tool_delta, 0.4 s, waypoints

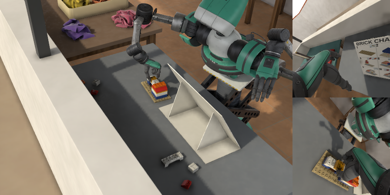R 44 1128 1558, 5 98 -17, 93 2 38, 14, tips 13 27 124, 15 67 125, 7 45 62, -10 43 56, -22 42 51. L 449 852 1107, 0 100 0, 44 0 90, 96, tips 15 12 123, 21 -106 124, 4 -106 125, -13 -107 122, -28 -104 102. Base. Camera 1189, 0 63 78, 100 0 0

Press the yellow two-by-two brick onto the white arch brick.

R500500500500500500501t500499500i500501500m500500500r500499500l500500500 L501499500 B500500500
